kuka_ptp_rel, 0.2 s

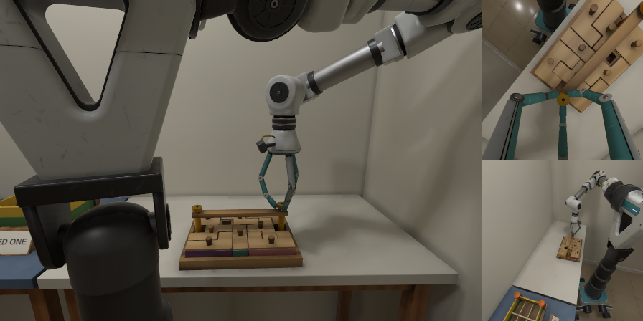R joints 41 99 -69 135 -106 66 -134, 230 -359 114, 0 0 -100, 100 -9 0, 21, tips 0 -15 199, 14 8 199, -16 10 199. Torso joints 501. Base. Camera -301 -80 382, 93 -29 -24, -30 -95 -1

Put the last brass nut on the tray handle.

PTP_REL {A1 0.02, A2 -0.05, A3 0.00, A4 -0.12, A5 0.10, A6 -0.02, A7 23.35}
GRIP(6.1)
SET_middle({middle_x -1.1, middle_y -0.1, middle_z 1.0})
